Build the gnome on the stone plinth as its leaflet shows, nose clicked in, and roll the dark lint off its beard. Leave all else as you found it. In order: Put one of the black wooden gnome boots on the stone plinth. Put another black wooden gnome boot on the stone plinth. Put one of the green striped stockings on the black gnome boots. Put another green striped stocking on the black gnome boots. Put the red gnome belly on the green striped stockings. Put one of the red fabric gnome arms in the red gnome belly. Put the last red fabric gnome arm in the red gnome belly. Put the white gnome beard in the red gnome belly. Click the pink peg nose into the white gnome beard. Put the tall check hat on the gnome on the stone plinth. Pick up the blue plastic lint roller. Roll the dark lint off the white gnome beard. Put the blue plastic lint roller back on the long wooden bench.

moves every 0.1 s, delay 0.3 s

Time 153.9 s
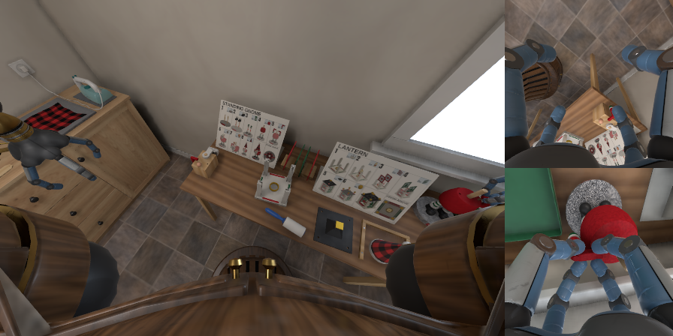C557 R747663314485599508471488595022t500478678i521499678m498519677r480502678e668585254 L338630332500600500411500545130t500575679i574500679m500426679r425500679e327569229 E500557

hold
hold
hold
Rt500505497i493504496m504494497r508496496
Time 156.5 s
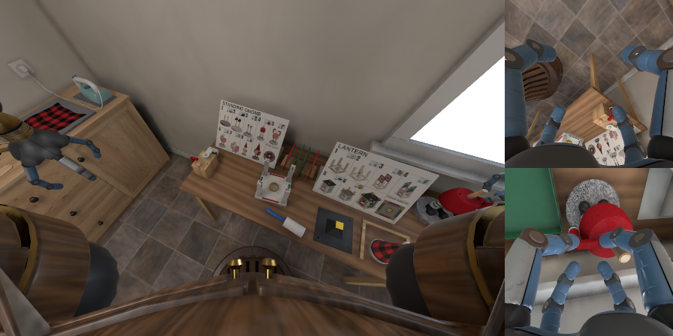C557 R746654314486599508471488595048t500467679i535500679m500534679r466500679e669580251 L337630332500600500411500545130t500575679i574500679m500426679r425500679e327569228 E500557

R453490514499500499500e499505474
R447497516499499500500e497511479
R442499518499499500500e496513483
R439500519499500499500e497512488
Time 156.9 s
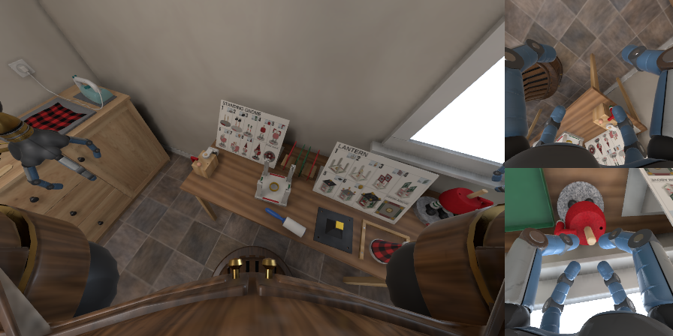C557 R735639317488599507471490595048t500467679i533500679m500534679r466500679e670577239 L338630332500600500411500545130t500575679i574500679m500426679r425500679e327569229 E500557

R437500519499500499500e497512493
R437500518499499499500e498510498
R438500519e499507504
R438500519499499500500
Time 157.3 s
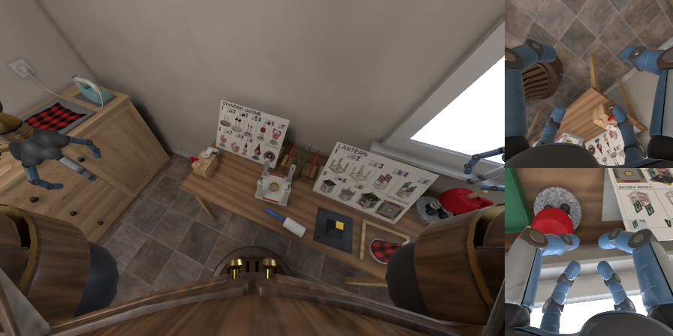C557 R711638326492600505470492595048t500467679i533500679m500534679r466500679e669582230 L338630332500600500411500545130t500575679i574500679m500426679r425500679e327569229 E500557

R438500519499499499500
R437500520499500499500e500506519
R438500519499500499500e500504523
R438499519499499499500e500503527
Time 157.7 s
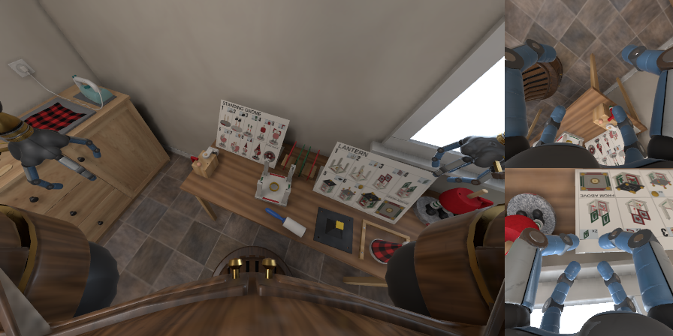C557 R684638334495600504469495595048t500467679i533500679m500534679r466500679e669585230 L338630332500600500411500545130t500575679i574500679m500426679r425500679e327569229 E500557

R438500519499499499500e502490531
R438500519498500499500e503482535
R438499519498500499500e500488541
R438499519499499499500e496494546
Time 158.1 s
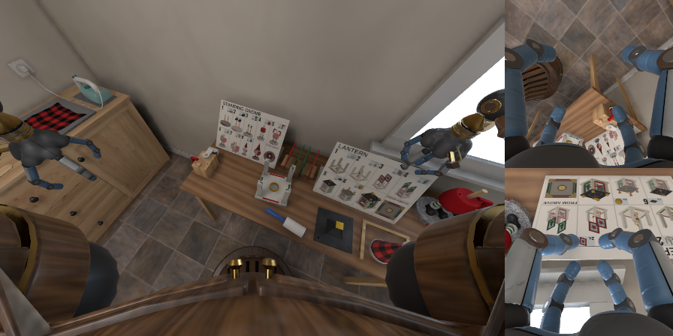C557 R658638343499600502469497595048t500467679i533500679m500534679r466500679e669588239 L338630332500600500411500545130t500575679i574500679m500426679r425500679e328569229 E500557

R439500519499499498500e496480548
R439500518e493478550
R439499518499500499500e487491554
R439499518499499499500e482500556
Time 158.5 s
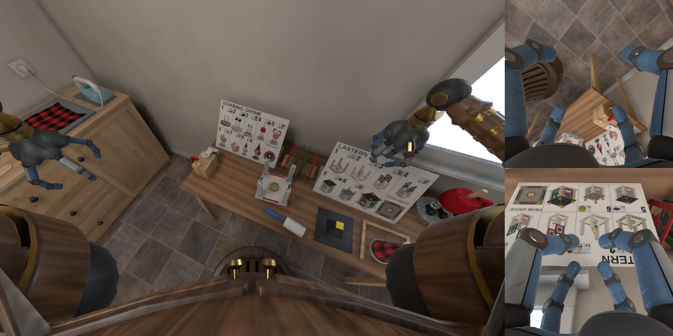C557 R630638351502600500468501595048t500467679i533500679m500534679r466500679e669581256 L338630332500600500411500545130t500575679i574500679m500426679r425500679e328569228 E500557

R439499519499499498500e478499558
R440500519499500498500e473498559
R440500518499500498500e470483559
R439500517e467477556
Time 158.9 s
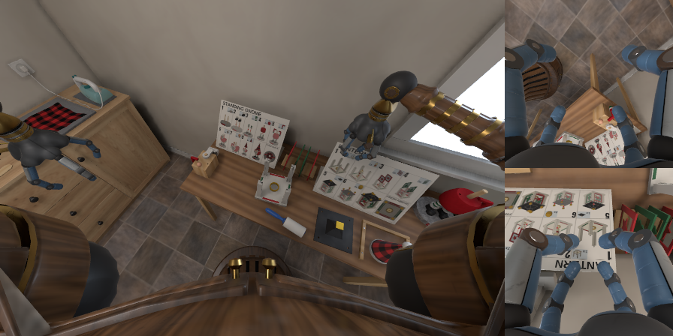C557 R604638360506600498468504595048t500467679i533500679m500534679r466500679e664576279 L338630332500600500411500545130t500575679i574500679m500426679r425500679e328569228 E500557

R439500516500499499500e461489554
R440503514499499498500e458498551
R440506513499500498500e453503549
R439508512499500498500e451504545
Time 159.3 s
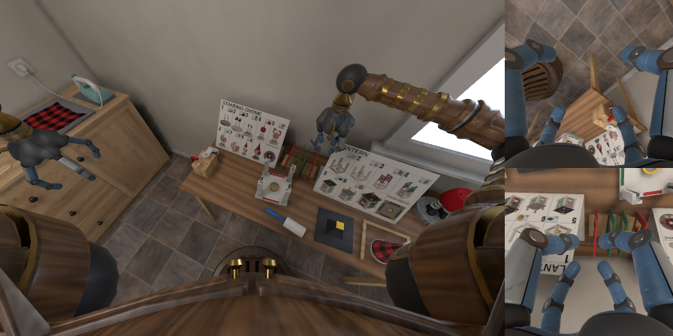C557 R577638368510599496468507595048t500467679i533500679m500534679r466500679e651569305 L338630332500600500411500545130t500575679i574500679m500426679r425500679e328568228 E500557

R439510509e449507540
R439512506500499499500e447508536
R440513504500499498500e444508533
R441515503500499498500e443509529
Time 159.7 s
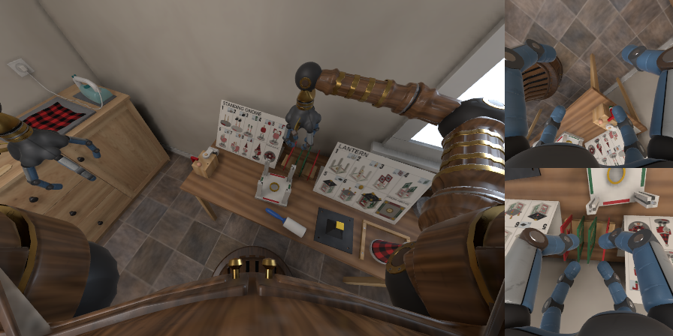C557 R550640375514599493468511594048t500467679i533500679m500534679r466500679e631569327 L338630332500600500411500545130t500575679i574500679m500426679r425500679e328568228 E500557

R440517502500500499500e441510525
R440518501500500499500e440511521
R441518500500499498500e438511517
R441518501500499498500e436511513
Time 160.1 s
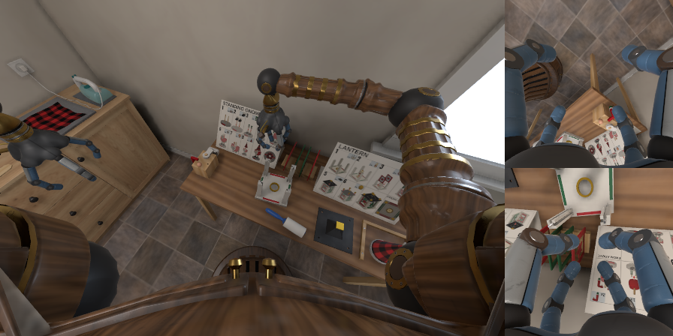C557 R523647377517598492468513594048t500467679i533500679m500534679r466500679e607573342 L338630332500600500411500545130t500575679i574500679m500426679r425500679e328569227 E500557

R441518501500499499500e435511509
R441518501500500499500e433510505
R441518501500500499500e432510500
R440518501500499499500e429509495
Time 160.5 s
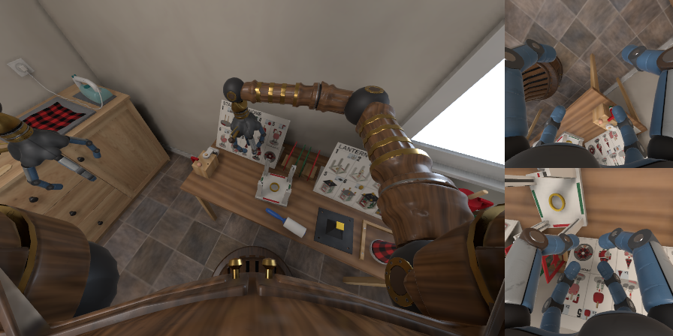C557 R496655378521597490468516593048t500467679i533500679m500534679r466500679e579577350 L338630331500600500411500545130t500575679i574500679m500426679r425500679e329568227 E500557

R440518501500499499500e425508490
R442517501500500499500e425507484
R447515501501500499500e427506479
R456512501501499499500
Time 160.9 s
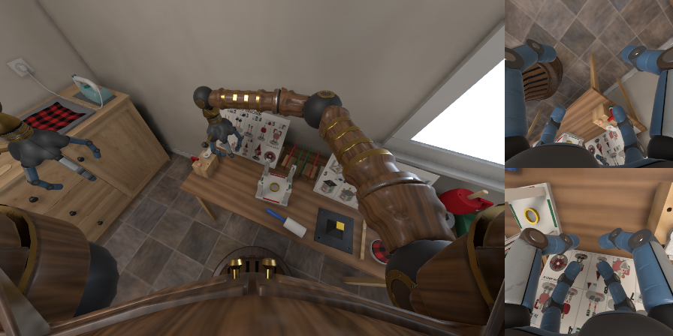C557 R469664379524596488468520593048t500467679i533500679m500534679r466500679e549581350 L339630331500600500411500545130t500575679i574500679m500426679r425500679e329568227 E500557

R469509500
R482505500
R494502501
hold
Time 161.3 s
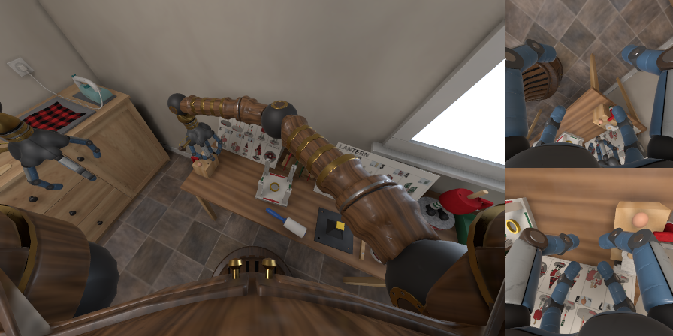C557 R446671380528595486469523592048t500467679i533500679m500534679r466500679e518584342 L339630331500600500411500545130t500575679i574500679m500426679r425500679e329568227 E500557

hold
hold
R501498499500500500500
hold
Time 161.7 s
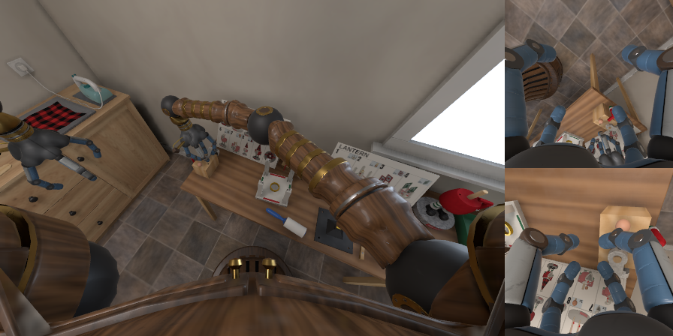C557 R441673380527595487468522592048t500467679i533500679m500534679r466500679e511585339 L339630332500600500411500545130t500575679i574500679m500426679r425500679e329568228 E500557

B502505500
B507515500
B512526500
B516533500
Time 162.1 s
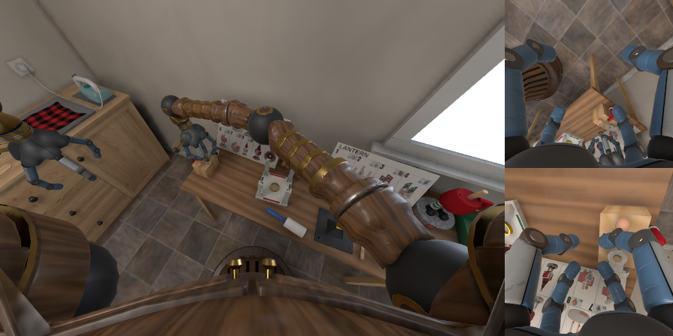C557 R440672380527595487468522592048t500467679i533500679m500534679r466500679e511584339 L339630332500600500411500545130t500575679i574500679m500426679r425500679e329568228 E500557

B517537500
B516535500
B513528500
B508518500
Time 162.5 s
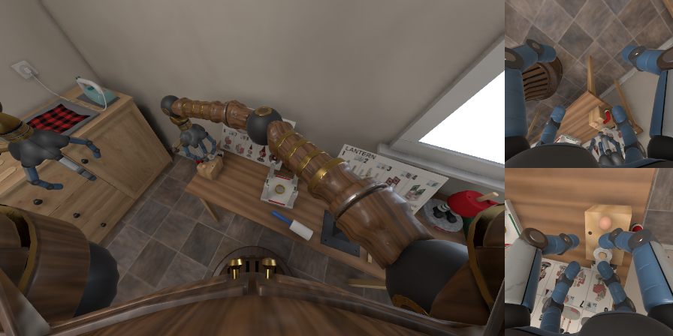C557 R439672381527595487468521592048t500467679i533500679m500534679r466500679e509585338 L338630332500600500411500545130t500575679i574500679m500426679r425500679e328569228 E500557

B503507500
hold
hold
hold
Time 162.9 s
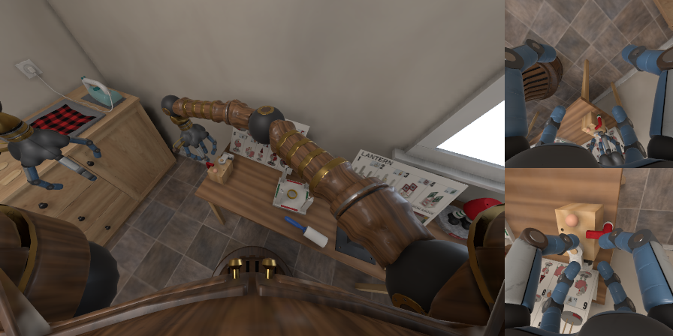C558 R442673380528595487468522592048t500467679i533500679m500534679r466500679e514584338 L340630331500600500411500546130t500575679i574500679m500426679r425500679e331568226 E500557

hold
hold
hold
hold
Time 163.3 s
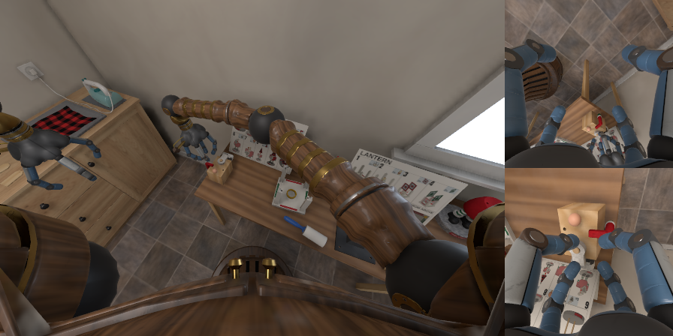C557 R440672381527595487468521592048t500467679i533500679m500534679r466500679e511584339 L339629332500600500411500545130t500575679i574500679m500426679r425500679e328568228 E500557

hold
hold
R501506498
R501515497500499500500
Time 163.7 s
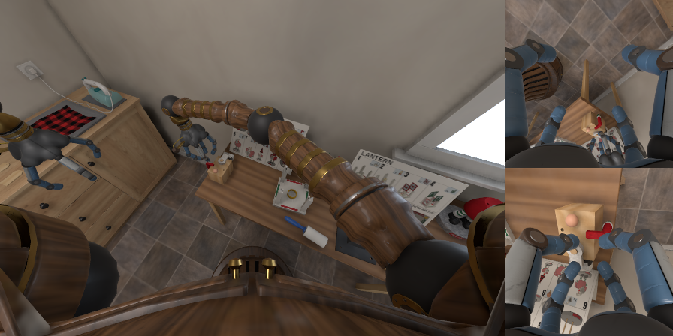C557 R441672380527595487468522592048t500467679i533500679m500534679r466500679e512584338 L339630332500600500411500545130t500575679i574500679m500426679r425500679e330568227 E500557

R502523497
R503528497501499500500
R503527497501499500500
R502522498
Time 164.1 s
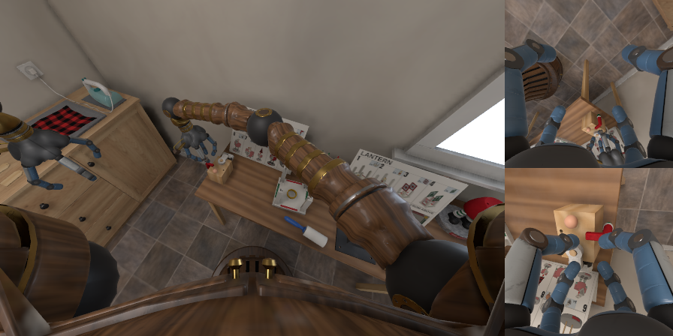C557 R441676380527595487468522592048t500467679i533500679m500534679r466500679e510586338 L339630332500600500411500545130t500575679i574500679m500426679r425500679e329568227 E500557

R501516499
R501511499
R501505498
R502501498
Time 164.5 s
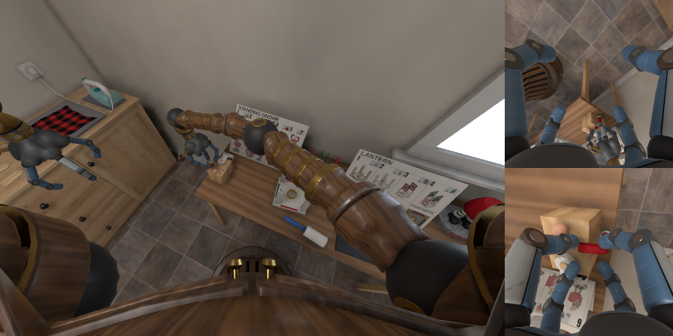C557 R441687380528595487467522592048t500467679i533500679m500534679r466500679e507593334 L339630332500600500411500545130t500575679i574500679m500426679r425500679e329568227 E500557

hold
Rt500503500i498500500m500497500r503500500
Rt500505500i495500500m500495500r505500500
Rt500505500m500495500r505500500
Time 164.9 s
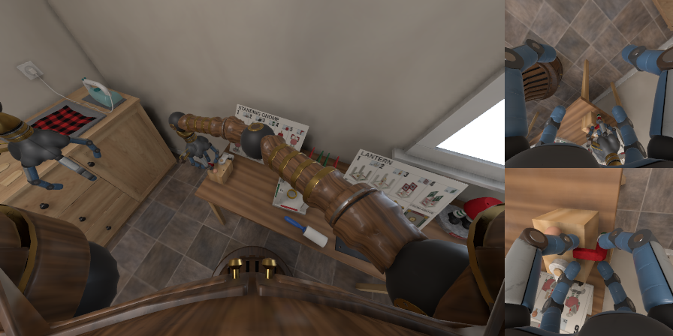C557 R441691380528595488467521592048t500467679i533500679m500534679r466500679e506594333 L339630332500600500411500545130t500575679i574500679m500426679r425500679e329568227 E500557

Rt500505500i495500500m500495500r505500500
Rt500505500i495500500m500495500r505500500
Rt500505500i495500500m500495500r506500500
Rt500499500i495500500m500494500r506500500
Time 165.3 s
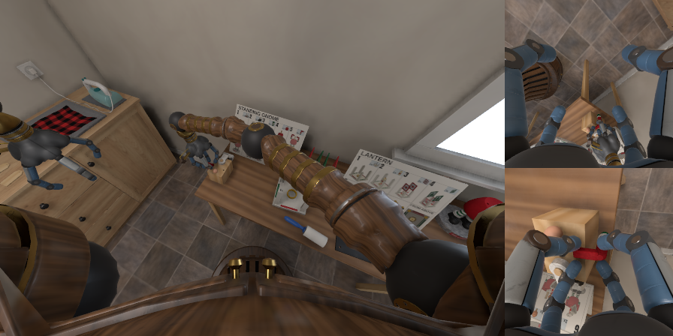C557 R441691380528595488467521592038t500472679i529500679m500529679r470500679e506594333 L339630332500600500411500545130t500575679i574500679m500426679r425500679e329568228 E500557

Rt500499499i499500499m500499499r507500499
Ri500500499r507500499
Rr507501499
Rt500502500i497500499m500496499r504501498
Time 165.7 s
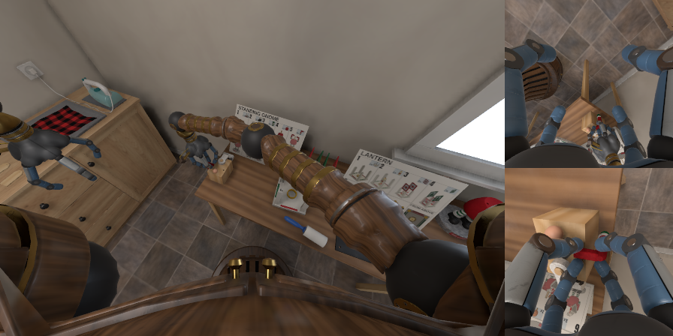C557 R441690380528595488467521592032t500474680i526500680m500526680r474500680e506594333 L339630332500600500411500545130t500575679i574500679m500426679r425500679e329568228 E500557

Rt500505498i491500496m500491496r509501495
Rt500509496i486500494m500485494r514501492
Rt500510495i485501493m501485493r515501492
hold
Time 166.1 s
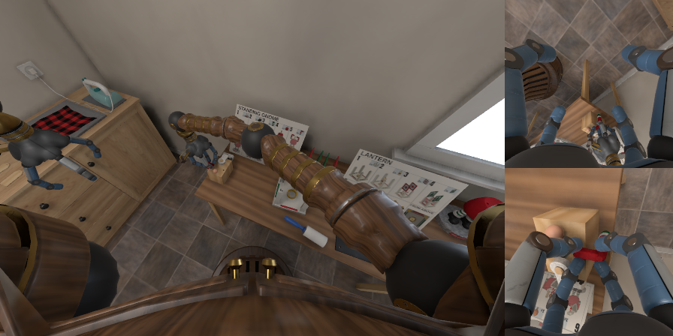C557 R441690380528595488467521592033t500474679i526500679m500526679r477499680e506594333 L339630332500600500411500545130t500575679i574500679m500426679r425500679e329568228 E500557

Ri489503494m503491495r513499493
Rr513498493
hold
Ri489504495r512497494
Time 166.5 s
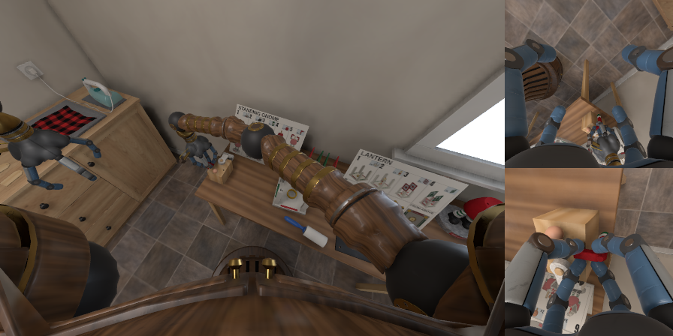C557 R441691380528595488467521592024t500477678i522498677m498520677r480501678e506594333 L339630332500600500411500545130t500575679i574500679m500426679r425500679e329568228 E500557

R501499498
R501493498
R501486499
R502479499t500504498i493504497m504495498r508496497e501487505
R502473498r507495497
R502460499t500505498i492504496m504494497r508495496
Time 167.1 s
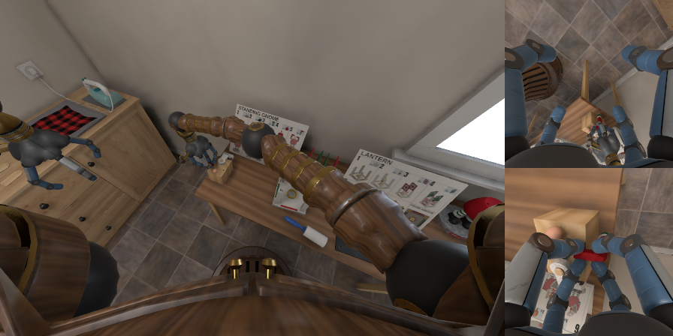C557 R441690380528595488467521592024t500477678i522498677m498520677r480501678e507594333 L339630332500600500411500545130t500575679i574500679m500426679r425500679e329568228 E500557

R502449498t500506497i490504495m505491496r510495495
R502440499i492504495m505493496r509495495
R502436499i490504495m505492496r510495495e502468507
R502435498t500507496i489504494m505491495r511494494e500466505
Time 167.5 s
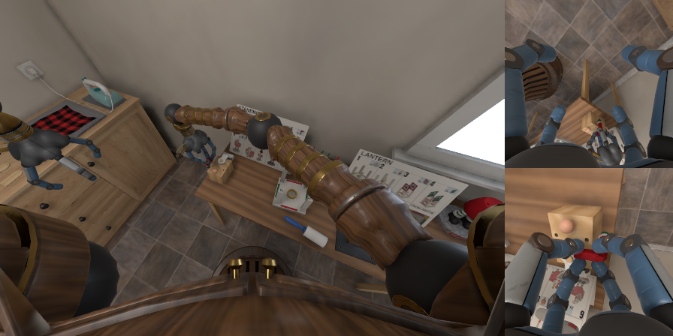C557 R441678379528595488467521592025t500476678i522498678m498521678r480500678e511587338 L339630332500600500411500545130t500575679i574500679m500426679r425500679e329568227 E500557

R502435498t500508496i488505494m505490495r512494494e497466503
R507436497e502469503
R515437496e511459506 Le499499503
R530445494r511493494e528449509
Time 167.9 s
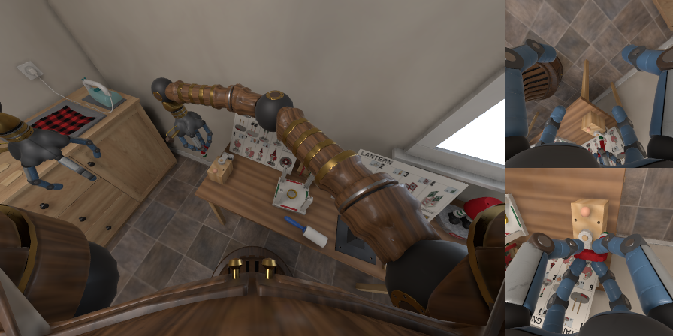C557 R441651380527596489466520592025t500477678i522498677m498521677r480500678e517574343 L339630331500600500411500545130t500575679i574500679m500426679r425500679e329568227 E500557

R543455491e540451510
R554468488e552463510
R561483486e559481509
R564493487498501500500e561478504
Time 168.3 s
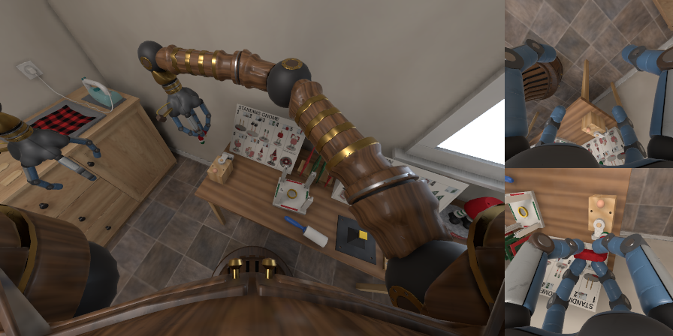C557 R448625378527596489466520592024t500477678i522498677m498520677r480500678e527555347 L339630331500600500411500545130t500575679i574500679m500426679r425500679e329567227 E500557

R564497487e559476499
R564499486499501500500e558485497
R564500486t499508496m506490495e560491494
R565499486e559494491
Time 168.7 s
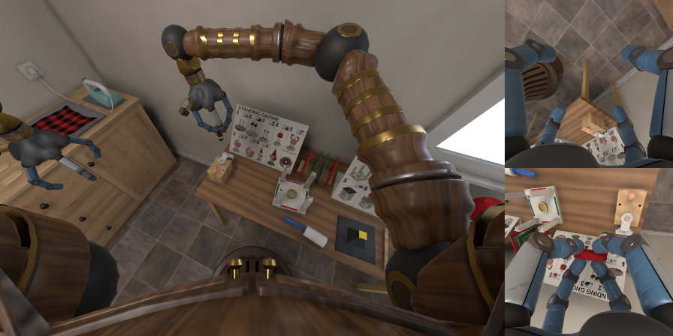C557 R472616373527596490466520592024t500477678i522498677m498520677r480500678e554541350 L339630332500600500411500545130t500575679i574500679m500426679r425500679e329568227 E500557

R565500486e557496488
R565500486e557496484
R564499486499500500500e556496480
R564500486e556496476
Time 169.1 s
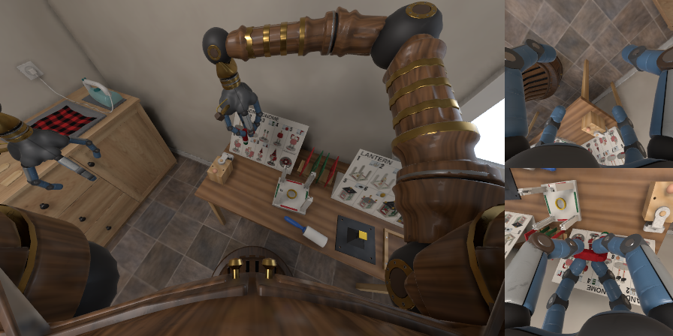C557 R500616367526596490467519592024t500477678i522498677m499520677r480500678e582534347 L338630332500600500411500545130t500575679i574500679m500426679r425500679e329568227 E500557

R564500486499501500500e554497473
R564500486t499508496i488506494m507490495e553497469
R564500487e550498466
R564500487e548499463
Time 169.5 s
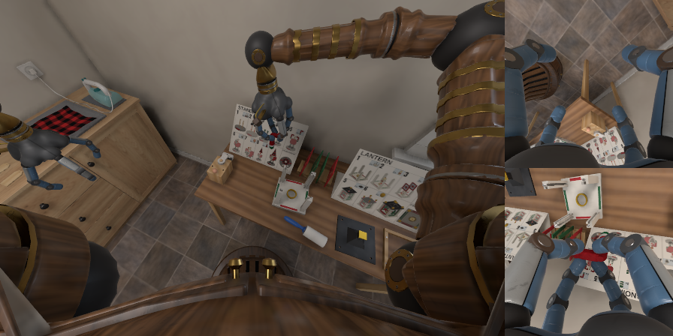C557 R531616360526596490466519592024t500477678i522498677m499520677r480500678e614531334 L338630332500600500411500545130t500575679i574500679m500426679r425500679e328568227 E500557

R564500486e546498459
R564499485500500500500e544499455
R564499486e541499452
R563500486e537499451
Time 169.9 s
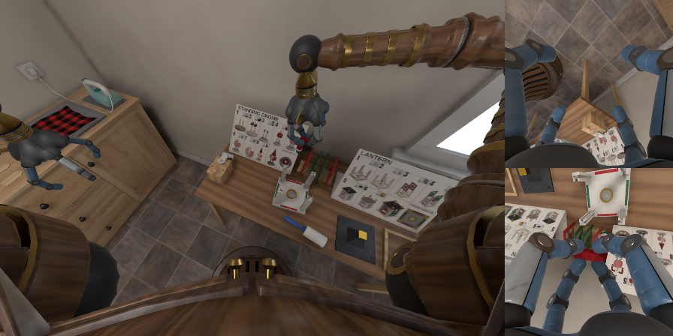C557 R555616355525596489467519592024t500477678i522498677m499520677r480500678e631530321 L338630332500600500411500545130t500575679i574500679m500426679r425500679e328568227 E500557

R563500486499501500500t499508496i488507494m508490495e533501450
R563500486t499508496e529501449
R563500486t499508495e525502449
R563500486t499508495e521503450
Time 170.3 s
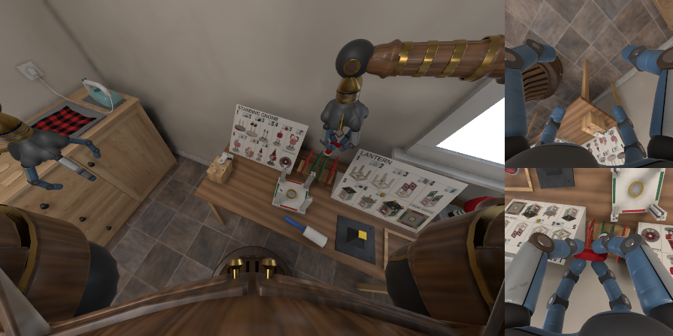C557 R582616349525596490467518592024t500477678i522498677m499520677r480500678e650530299 L338630332500600500411500545130t500575679i574500679m500426679r425500679e328568228 E500557

R563500486t499508495e518502450
R563500486501500500500t499508496e513502452
R563500486e511503453
R563500486e508504457
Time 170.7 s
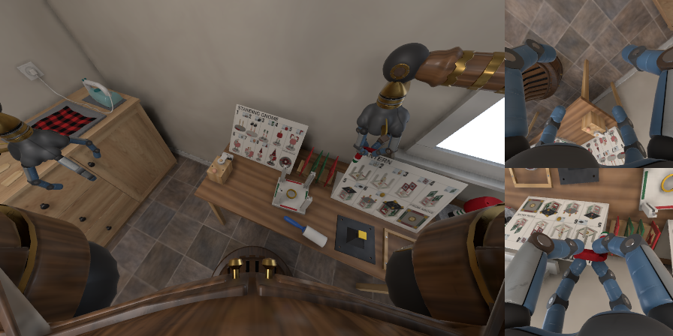C557 R610616343524596489467519592024t500477677i522499677m499521677r480500678e662531275 L338630332500600500411500545130t500575679i574500679m500426679r425500679e328568228 E500557

R562500486e505503462
R563500487e503503466
R563499487t499508496i487507493m508490494e502503468
R563499487t499508496e501504473
